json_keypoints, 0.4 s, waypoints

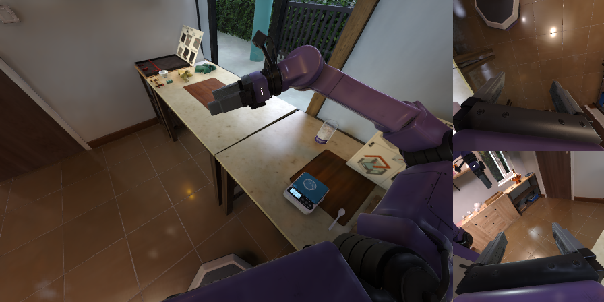R 464 -92 389, 21 92 -33, 93 -29 -23, 94. L 389 440 441, 0 0 -100, 0 100 0, 94. Base. Head -16 49. Camera 125 -21 593, 63 -18 -75, -28 -96 0
{"right": {"points": [438.4, -202.2, 428.6, 410.7, -75.0, 402.1, 516.6, -108.5, 376.0]}, "left": {"points": [388.7, 440.2, 560.7, 388.7, 497.1, 440.7, 388.6, 383.1, 440.7]}, "base": [0.0, 0.0, 0.000], "head": [-0.279, 0.855]}

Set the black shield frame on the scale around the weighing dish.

{"right": {"points": [438.5, -203.2, 428.4, 410.8, -76.0, 401.9, 516.6, -109.5, 375.8]}, "left": {"points": [389.4, 439.0, 560.6, 389.3, 496.0, 440.6, 389.3, 382.0, 440.6]}, "base": [0.0, 0.0, -0.199], "head": [-0.277, 0.853]}
